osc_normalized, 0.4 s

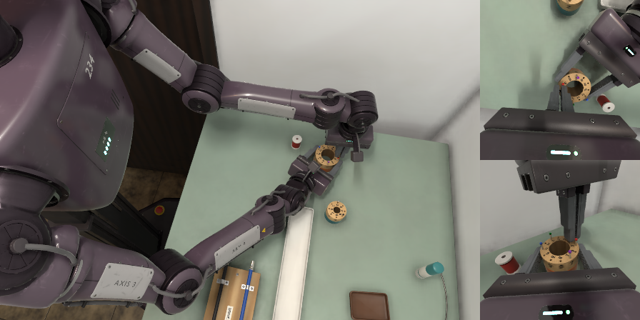R 584 148 33, 60 74 -30, 78 -63 0, 69. L 615 146 63, 0 0 -100, -99 12 0, 3. Base. Camera 380 -298 896, -5 45 -89, 100 2 -4

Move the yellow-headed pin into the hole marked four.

[0.002, 0.000, -0.001, 0.000, 0.000, 0.000, -0.08, 0.001, 0.000, 0.006, -0.002, 0.004, 0.000, 0.76, 0.000, 0.000, 0.000]
